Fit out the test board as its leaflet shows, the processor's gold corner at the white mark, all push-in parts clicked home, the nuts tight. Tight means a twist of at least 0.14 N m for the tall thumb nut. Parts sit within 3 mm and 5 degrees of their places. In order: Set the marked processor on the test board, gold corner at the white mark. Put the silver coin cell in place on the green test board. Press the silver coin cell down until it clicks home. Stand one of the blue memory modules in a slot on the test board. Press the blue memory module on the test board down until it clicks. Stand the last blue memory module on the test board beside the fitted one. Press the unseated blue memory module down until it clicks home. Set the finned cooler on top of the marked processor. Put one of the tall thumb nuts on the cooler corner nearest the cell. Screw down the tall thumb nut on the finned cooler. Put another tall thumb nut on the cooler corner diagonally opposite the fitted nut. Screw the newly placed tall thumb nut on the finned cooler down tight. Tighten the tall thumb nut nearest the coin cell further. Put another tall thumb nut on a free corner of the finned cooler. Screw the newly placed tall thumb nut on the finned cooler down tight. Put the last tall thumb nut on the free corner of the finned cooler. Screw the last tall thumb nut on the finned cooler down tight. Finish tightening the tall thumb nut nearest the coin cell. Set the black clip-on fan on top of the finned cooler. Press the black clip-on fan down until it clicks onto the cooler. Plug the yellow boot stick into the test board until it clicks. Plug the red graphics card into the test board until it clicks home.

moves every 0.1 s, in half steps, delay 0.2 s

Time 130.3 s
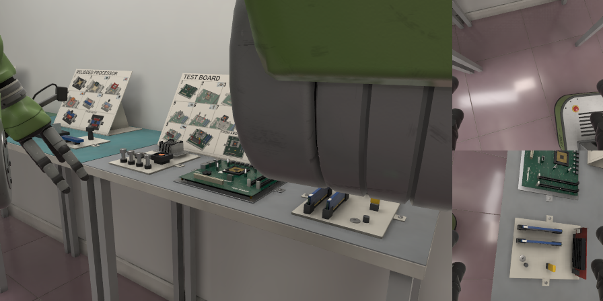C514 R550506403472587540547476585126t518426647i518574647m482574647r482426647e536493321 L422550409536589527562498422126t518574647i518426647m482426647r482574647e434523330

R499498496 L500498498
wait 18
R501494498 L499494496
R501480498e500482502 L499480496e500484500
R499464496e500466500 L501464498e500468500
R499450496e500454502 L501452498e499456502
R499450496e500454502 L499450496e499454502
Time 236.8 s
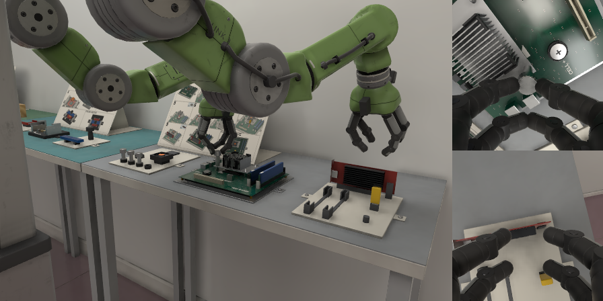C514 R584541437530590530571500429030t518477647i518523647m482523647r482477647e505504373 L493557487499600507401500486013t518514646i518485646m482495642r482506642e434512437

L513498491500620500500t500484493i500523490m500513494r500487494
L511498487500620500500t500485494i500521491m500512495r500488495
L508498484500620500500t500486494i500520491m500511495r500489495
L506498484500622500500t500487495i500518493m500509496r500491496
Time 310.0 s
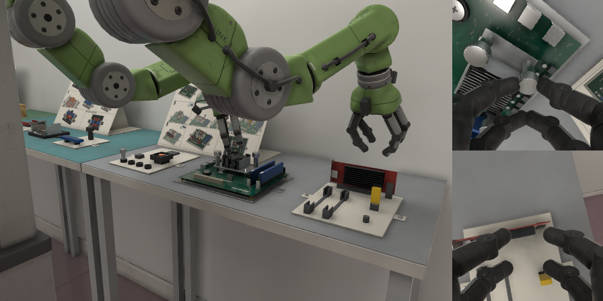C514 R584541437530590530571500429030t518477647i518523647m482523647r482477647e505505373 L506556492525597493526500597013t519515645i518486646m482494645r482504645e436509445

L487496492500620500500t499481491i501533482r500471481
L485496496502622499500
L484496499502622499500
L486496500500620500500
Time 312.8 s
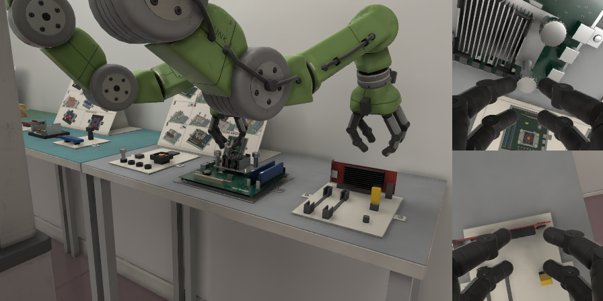C514 R584541437530590530571500429030t518477647i518523647m482523647r482477647e505505373 L502556498500597526400500501018t518516647i518482647m482484647r482517647e440511439

Lt500482490i500526486m500525486r500476487
Lt500483492i500523489m500517491r500483491
Lt500482492i500523489m500514493r500486493
Lt501480491i500527487m500517491r500483491
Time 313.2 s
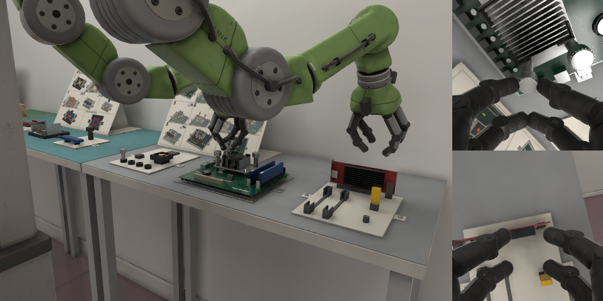C514 R584541437530591530571500429030t518477647i518523647m482523647r482477647e505505373 L500556497489597524409500459013t518515646i518485646m482495642r482506642e443509440

Li500528487m500518491r500482491
L498496497
Lt500481492i500526488m500516492r500484492
Lt500483493i500524489m500514493r500486493
Lt500486494i500521491m500511495r500489495
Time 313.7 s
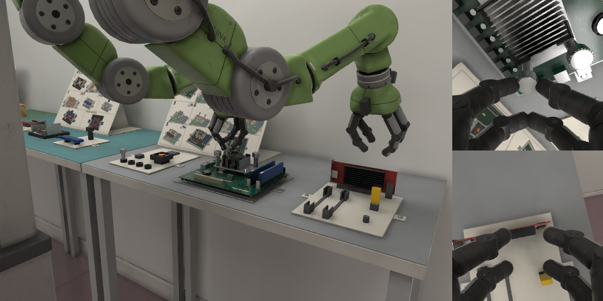C514 R584541437530591530571500429030t518477647i518523647m482523647r482477647e505505373 L500556497489597524409500459013t519514646i518485646m482495642r482506643e443509440

Lt500488495i500517493m500507497r500492497
Lt500491496i500514494m500504498r500496498
L500496497500526500500t500493498i500510497m500501500r500499500
L506496498499574498500t500495498i500508498m500499501r500501501
L510498497499608498500m500498501r500501501
L511498495500620500500t500495498i500506498m500498501r500502501
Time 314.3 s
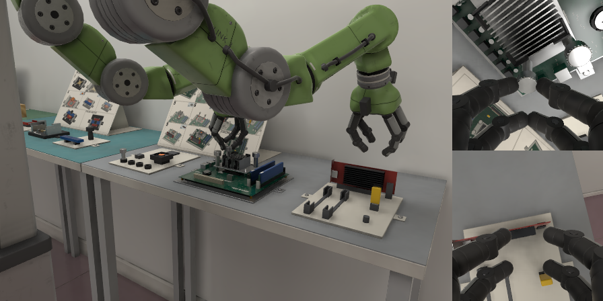C514 R584541437530591530571500429030t518477647i518523647m482523647r482477647e505505373 L501556497495597525402500482015t518515647i518484647m482494644r482507644e441510439

L510498493500622500500t500496499i500505498m500497501r500503501
L510498493502620499500t500497499i500504498m500497501r500504501
L507498493502620499500t500497499i500503499m500496501
L506498491500620500500t500497499i500502499r500503501
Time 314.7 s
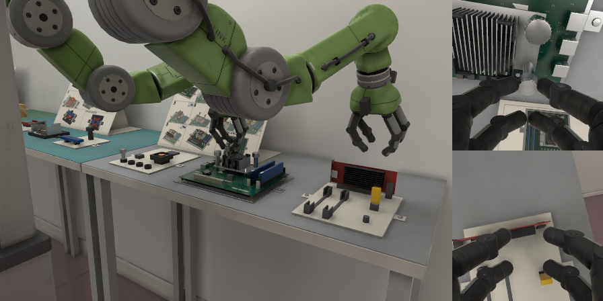C514 R584541437530590530571500429030t518477647i518523647m482523647r482477647e505505373 L504556496517597519424500565015t518516647i518484647m482491645r482510645e434513438

L505498489500620500500t500495498i500504499m500500499r500499500
L502498486500620500500t500493497i500508497m500505498r500495498
L500498486500622500500t500492496i500511496m500507497r500493497
L497498485499622498500t500491496i500513495m500508497r500492496
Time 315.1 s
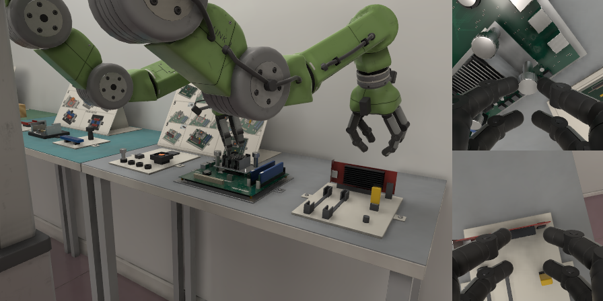C514 R584541437530590530571500429030t518477647i518523647m482523647r482477647e505505373 L505556493525597499503500600015t519515647i518484647m482490644r482511645e434511442

L492498486499620498500t500490496i500514494m500506497r500494497
L491498487502620499500t499488495i500517493m500508496r500492496
L487496489502622499500t499487495i500518493m500509496r500491496
L486496490500622500500m500509496e539460527
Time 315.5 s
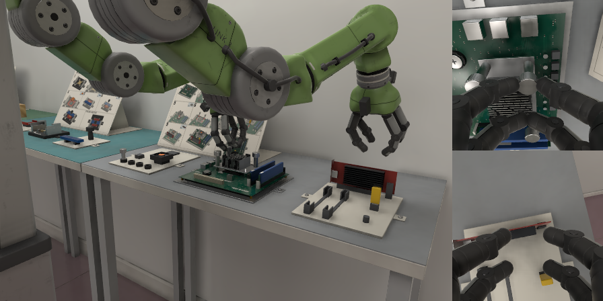C514 R584541437530590530571500429030t518477647i518523647m482523647r482477647e505505373 L504556490516597479580500560014t519515646i518485646m482494643r482507643e439504449

L485496493500620500500r500491496e541460520
L485498496503620500500e539462514
L484498499503620500500t500494498i500509497m500504499r500496499
L486498500501622502500t500501500i500501500m500501500r500499500
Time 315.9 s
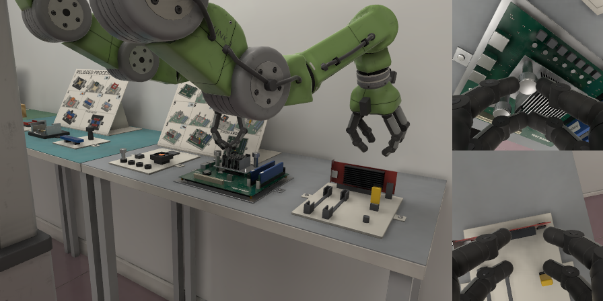C514 R584541437530591530571500429030t518477647i518523647m482523647r482477647e505505373 L501556490494597475597499475014t518514646i518485646m482495643r482506643e447496453

L490496500500570500500t500501500i500499500m500499500r500501500
L499496496500474500500t500502500m500498500r500501500
L505498494500404500500t500503500i500500499r500502500
L508496497500382500500t500504500i500499499m500497500r500503500
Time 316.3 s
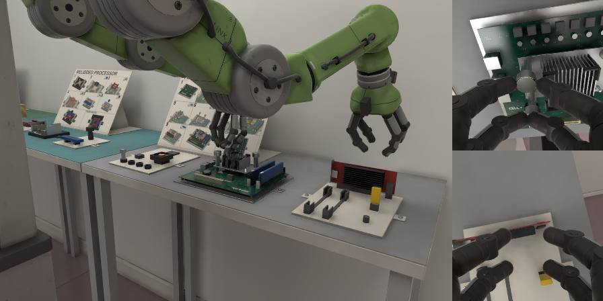C514 R584541437530590530571500429030t518477647i518523647m482523647r482477647e505505373 L500555490485597479579500439018t519516646i518481647m482493643r482508644e450492453

L509496499500380500500i500497499m500496500r500504500
L510496500500380500500t500502500m500496500r500504500
L508500501500380500500i500498500m500492502r500507502
L508500504500380500500t500501500m500492502r500507502
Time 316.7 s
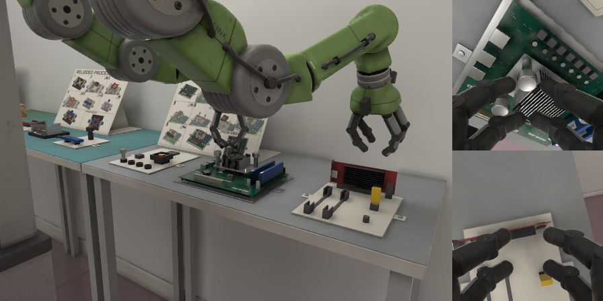C514 R584541437530591530571500429030t518477647i518523647m482523647r482477647e505505373 L503555490506597475597500523024t519520646i518480646m482490643r482511644e443500452

L507498507500380500500m500492502r500507502
L505498511500380500500m500495502
L503500510499378498500r500503501
L501500512499378498500m500498501r500502501
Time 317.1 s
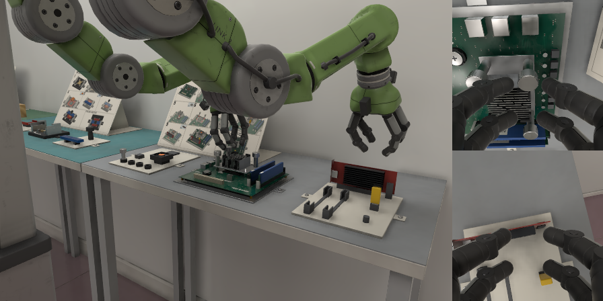C514 R584541437530590530571500429030t518477647i518523647m482523647r482477647e505505373 L505555492523597489544500590026t519521647i518479646m482481646r482519646e436508445

L498500511498380501500
L494498512498378501500
L491498511500378500500
L489500508500380500500
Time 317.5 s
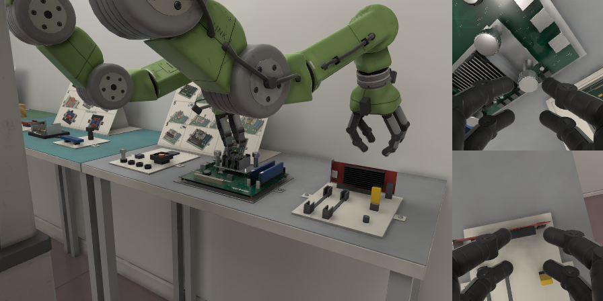C514 R584541437530590530571500429030t518477647i518523647m482523647r482477647e505505373 L505555495523597511457500590026t519521647i518479646m482479647r482521647e433512439

L487500506500380500500t500495500i500504500m500505500r500495500
L486500505500378500500
L486502500500378500500t500495500i500504500m500505500r500495500
L486502498500380500500t500497500i500504500m500503500r500497500
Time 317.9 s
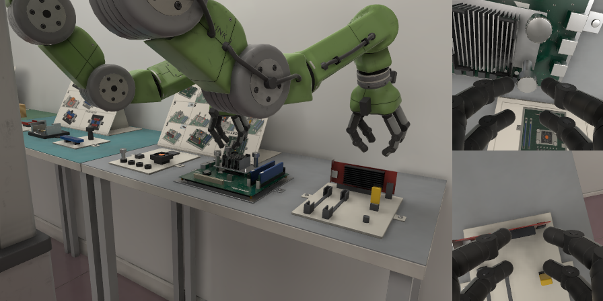C514 R584541437530590530571500429030t518477647i518523647m482523647r482477647e505505373 L502555497506597525403500523020t519517647i518481646m482482647r482518647e437512438

L488500496500408500500t500494498i500508498m500509497r500491497
L493498497502454499500t500483492i500525489m500524488r500475488
Lt500473485i500536478m500535478r500465478
L496498498500500500500t500478488i500530483m500523486r500477486
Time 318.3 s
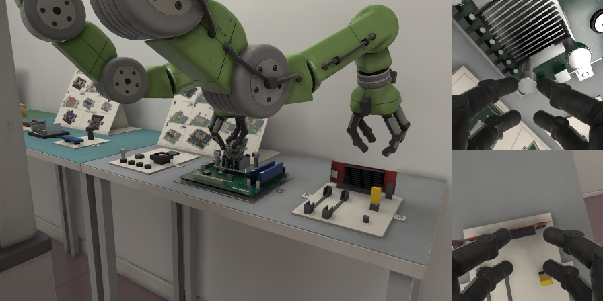C514 R584541437530591530571500429030t518477647i518523647m482523647r482477647e505505373 L500556497490597524409500459014t519515646i518484646m482493643r482507644e443508440

L497498500t500480491i500527487m500518491r500482491
Lt500482492i500525488m500516492r500484492
L500498500500528500500t500483493i500524489m500515493r500485493
L506498501500574500500t500484493i500522490m500514494r500487493
L508498501500606500500t500485494i500520492m500511495r500489495
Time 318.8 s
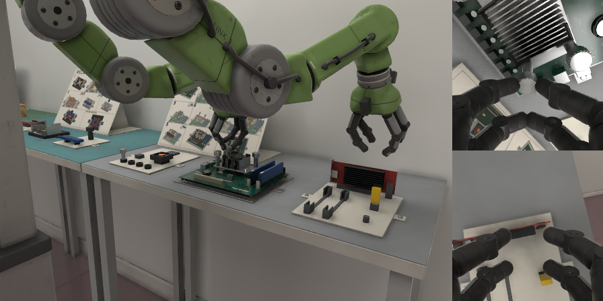C514 R584541437530590530571500429030t518477647i518523647m482523647r482477647e505505373 L500556497489597524409500459013t519514646i518485646m482495642r482505643e443508440

L510498497500618500500t500487495i500518493m500509496r500491496
L509498496500620500500t500488496i500515494m500507497r500493497
L510498493499622498500t500490496i500513495m500505498r500495498
L507498490500620500500t500492497i500510496m500502499r500498499
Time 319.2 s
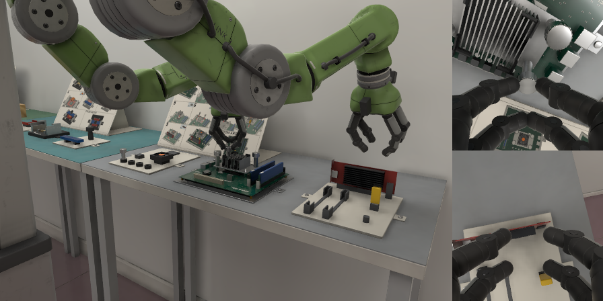C514 R584541437530590530571500429030t518477647i518523647m482523647r482477647e505505373 L503556497509597524407500537014t519514646i518485646m482494643r482506643e435512438

L506498488502620499500t500494497i500507497m500499500r500501500
L502500486500620500500t500495498i500505498m500498501r500502501
L500498486500620500500t500496499i500504499m500497501r500503501
L497498485500622500500t500493498i500507498m500501500r500499500e518484532
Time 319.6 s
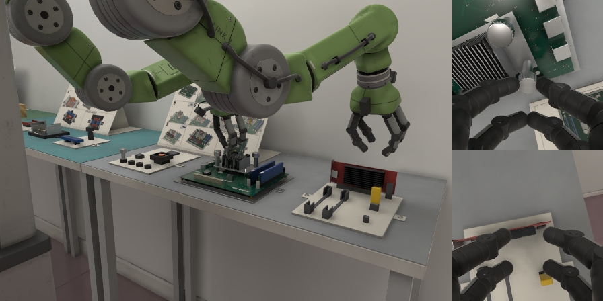C514 R584541437530590530571500429030t518477647i518523647m482523647r482477647e505505373 L505556495525597508470500596015t519515646i518484646m482493644r482507644e433511441

L494498485500620500500t500491497i500511496m500505498r500495498e525480536
L492500486500620500500i500510496m500504498r500495498
L489500488500622500500t499493497i500508497m500501499r500499499
L487498489500622500500t499495498i500506498m500499500r500501500
